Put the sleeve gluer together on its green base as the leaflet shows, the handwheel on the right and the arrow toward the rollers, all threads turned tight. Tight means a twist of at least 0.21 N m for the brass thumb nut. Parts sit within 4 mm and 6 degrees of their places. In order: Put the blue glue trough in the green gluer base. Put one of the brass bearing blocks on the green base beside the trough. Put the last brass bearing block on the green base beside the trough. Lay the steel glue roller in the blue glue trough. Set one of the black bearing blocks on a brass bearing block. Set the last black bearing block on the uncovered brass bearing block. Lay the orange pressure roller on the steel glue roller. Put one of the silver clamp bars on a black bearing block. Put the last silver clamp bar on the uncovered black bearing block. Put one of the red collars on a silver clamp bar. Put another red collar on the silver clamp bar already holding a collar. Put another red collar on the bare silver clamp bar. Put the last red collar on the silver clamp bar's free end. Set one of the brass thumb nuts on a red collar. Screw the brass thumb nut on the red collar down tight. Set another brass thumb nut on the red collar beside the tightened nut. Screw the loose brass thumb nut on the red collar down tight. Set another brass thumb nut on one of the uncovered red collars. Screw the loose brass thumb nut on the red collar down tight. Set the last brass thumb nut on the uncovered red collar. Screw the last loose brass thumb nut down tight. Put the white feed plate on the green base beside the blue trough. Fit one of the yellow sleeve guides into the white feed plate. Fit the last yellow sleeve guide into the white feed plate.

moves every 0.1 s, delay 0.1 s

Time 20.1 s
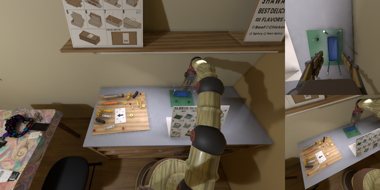C553 R606693426499600500508500600070e578590328

R467494483500501500500
R458498479
R452498476500502500500
R448498474
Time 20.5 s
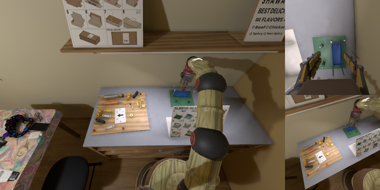C553 R593690420499600500509500600090e571580323

R448498473499501501500
R449499474499501501500
R450499474
R449499475500501501500
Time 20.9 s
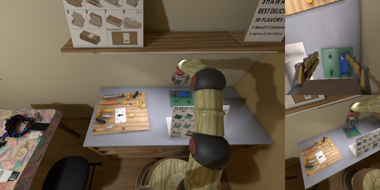C553 R573690410500600500511500599102e561569317

R448499476500501501500
R447501479
R446503484499501500500
R445506490499502500500
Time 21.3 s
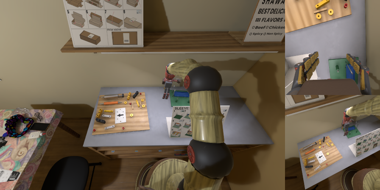C553 R551690401500600500512500599102e551563311

R445507496
R446510502500501501500
R447512507
R448514512500501501500
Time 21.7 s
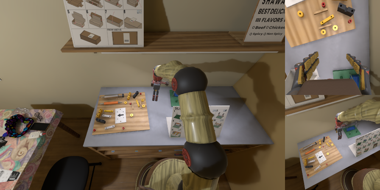C553 R529694400500600500514500599102e540565312

R449515515
R449515518501502501500
R449515517
R449515518501501501500
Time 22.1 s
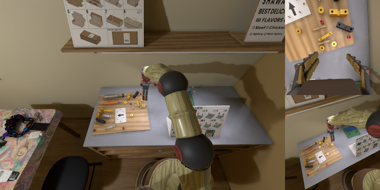C553 R508701406500600499516501599102e530574318

R450515518501501501500
R453515517
R456513516501501501500
R461511514
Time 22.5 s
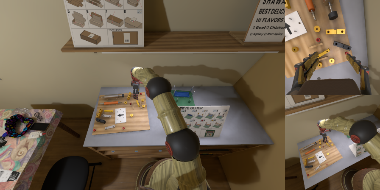C553 R487708413500600499518501598102e519588324

R466509511501501501500
R473507509
R479506507
R485504505
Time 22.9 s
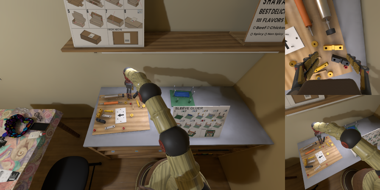C553 R473713418500600499519501598102e511601328

R490502502
hold
R499498499
hold
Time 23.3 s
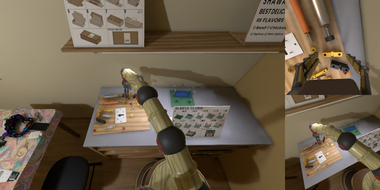C553 R468714420500600500519500598102e509606329

hold
hold
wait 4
R502497498
hold
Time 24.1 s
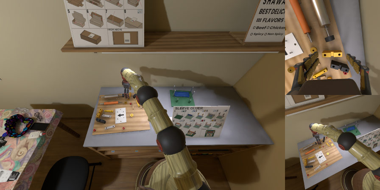C553 R468715421500600500519500598102e509607329

hold
hold
R501507498500501500500
R501515498
R501518497
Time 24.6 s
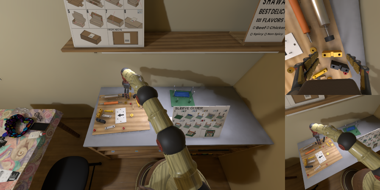C553 R468716421500600500520500598102e509607330

R501512498
hold
R501500497
hold
